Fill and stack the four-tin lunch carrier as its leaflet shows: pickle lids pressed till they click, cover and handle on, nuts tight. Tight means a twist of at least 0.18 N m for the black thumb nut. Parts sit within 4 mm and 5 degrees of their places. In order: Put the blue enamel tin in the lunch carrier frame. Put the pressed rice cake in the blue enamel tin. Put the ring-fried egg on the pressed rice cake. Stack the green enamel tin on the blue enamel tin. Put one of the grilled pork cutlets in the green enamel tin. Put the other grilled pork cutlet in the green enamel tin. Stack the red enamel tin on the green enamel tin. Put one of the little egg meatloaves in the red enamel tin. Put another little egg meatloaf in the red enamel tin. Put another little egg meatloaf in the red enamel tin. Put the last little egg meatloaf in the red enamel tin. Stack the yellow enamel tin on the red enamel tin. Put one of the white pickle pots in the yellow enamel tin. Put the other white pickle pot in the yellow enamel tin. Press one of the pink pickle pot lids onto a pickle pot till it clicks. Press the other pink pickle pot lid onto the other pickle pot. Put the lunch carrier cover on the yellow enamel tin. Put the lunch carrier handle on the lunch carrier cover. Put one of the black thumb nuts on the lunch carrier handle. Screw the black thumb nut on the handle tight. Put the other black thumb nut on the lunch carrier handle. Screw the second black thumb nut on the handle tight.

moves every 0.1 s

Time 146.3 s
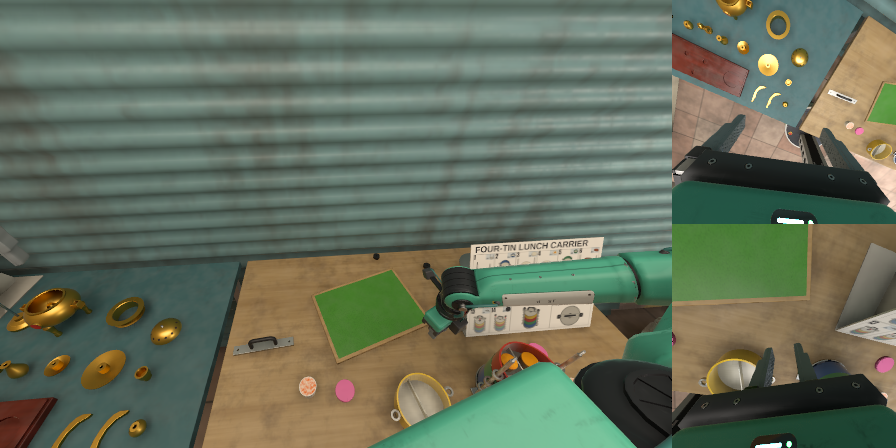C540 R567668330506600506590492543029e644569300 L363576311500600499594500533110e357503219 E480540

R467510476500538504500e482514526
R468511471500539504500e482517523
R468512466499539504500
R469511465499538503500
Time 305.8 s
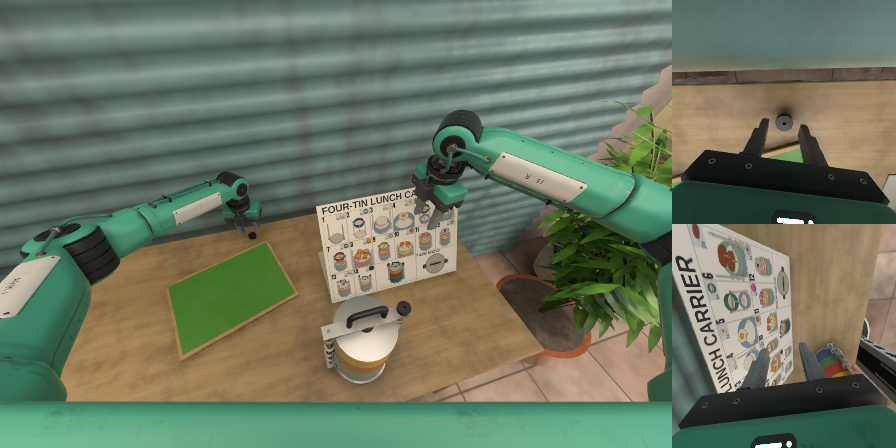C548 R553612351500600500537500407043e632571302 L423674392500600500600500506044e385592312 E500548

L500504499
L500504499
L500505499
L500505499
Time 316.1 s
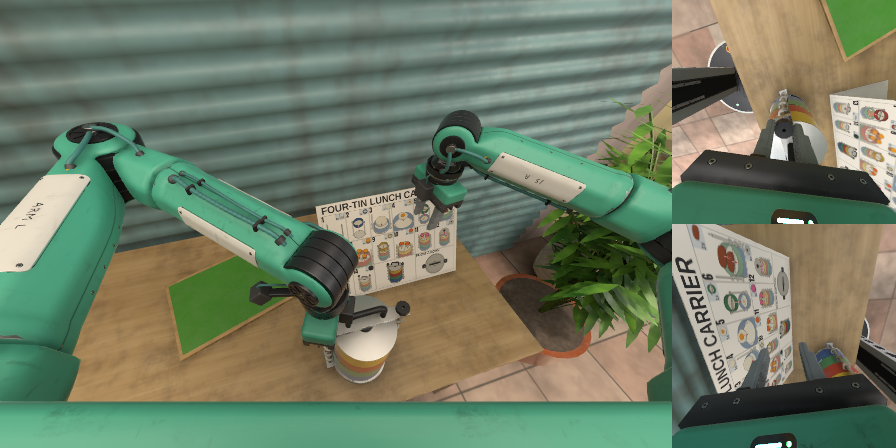C548 R553613351500600500537500407043e631571302 L495621290500600500517500599026e413557331 E500548

hold
L499499499
L499498500
hold
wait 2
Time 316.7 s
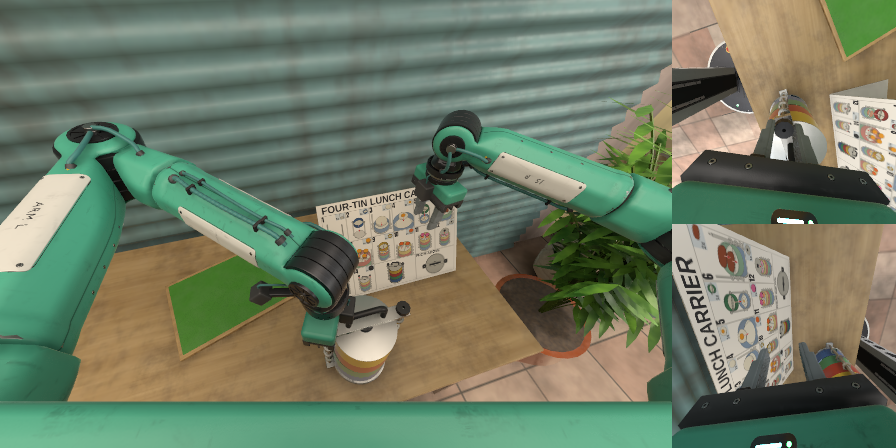C548 R553613351500600500537500407043e631571302 L495621290500600500517500598026e413556331 E500548

hold
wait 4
L499497499501500500510
L499496499501498500508
L499494499501491500500
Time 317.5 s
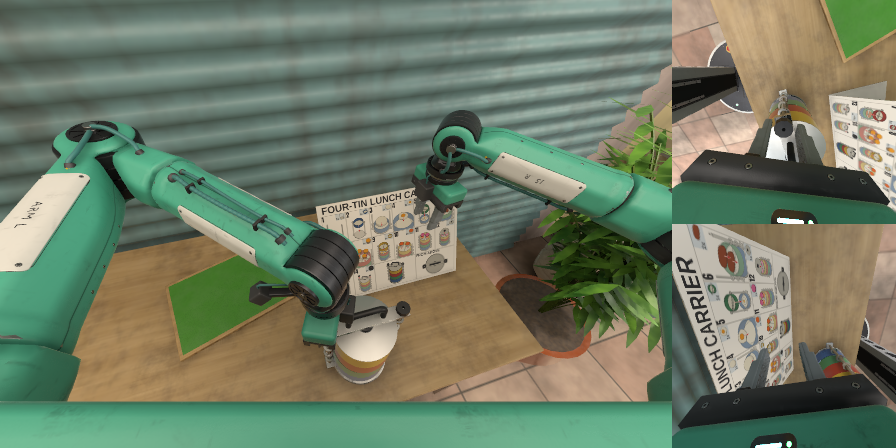C548 R553613351500600500537500407043e631571302 L495620290500600500514500599034e413556331 E500548

L500496498500482500500
L500498498500467500500
L499499499500454499500
L499499499500448499500
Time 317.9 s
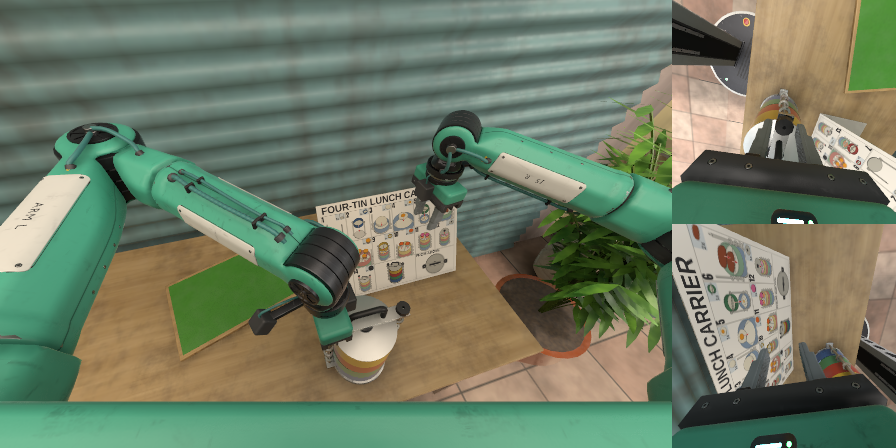C548 R553613351500600500537500407043e631571302 L495620290500600500459500591034e413557331 E500548

L499500499500446500500
L499500499500447500500
L499499499500446499500
L499499499500446499500e497501499
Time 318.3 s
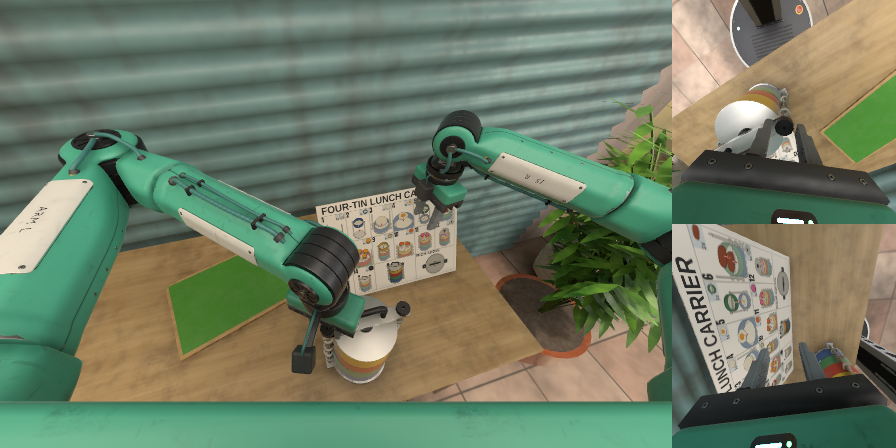C548 R553613351500600500537500407043e631571302 L495620290500600500405500531034e413559331 E500548

L499499499500446500500
L499499499500447500500
L500500499500447500500
L499500499500447500500
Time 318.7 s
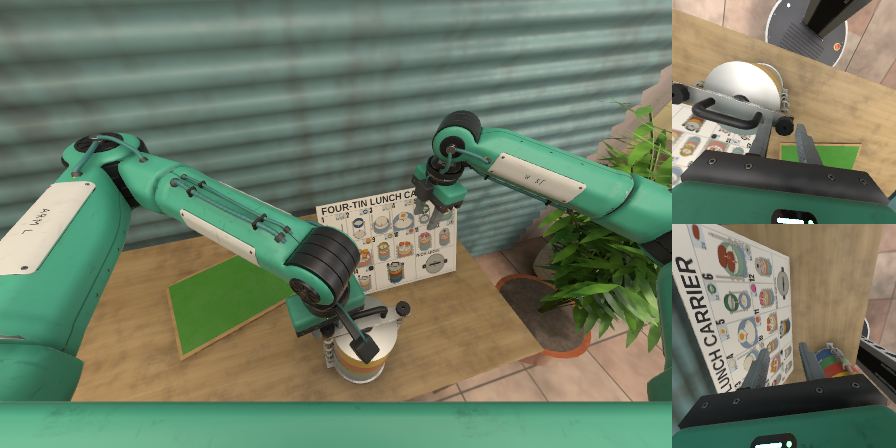C548 R553613351500600500537500407043e631571302 L495620290500600500412500452034e413560331 E500548

L499500498501446499500
L499499498501446499500
L499499499500447500500
L499499499499447500500
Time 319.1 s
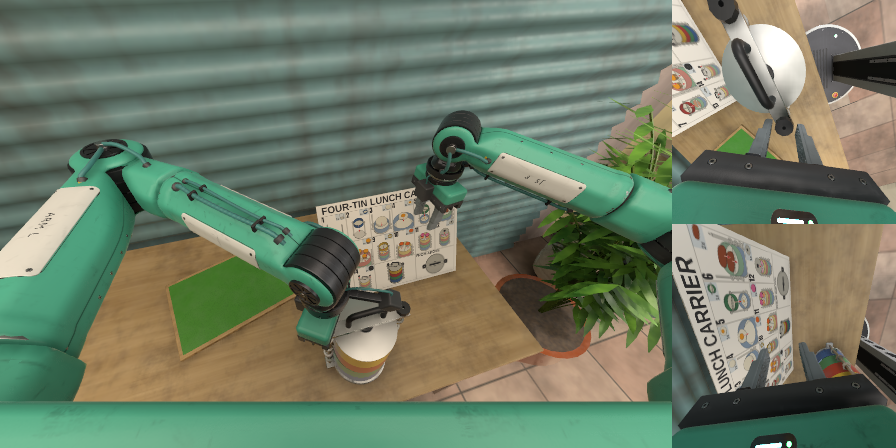C548 R553613351500600500537500407043e631571302 L495620290500600500477500403034e413563330 E500548

L500500499500447499500
L499500499500447499500
L499499498500447499500
L499499499500447499500e497504499
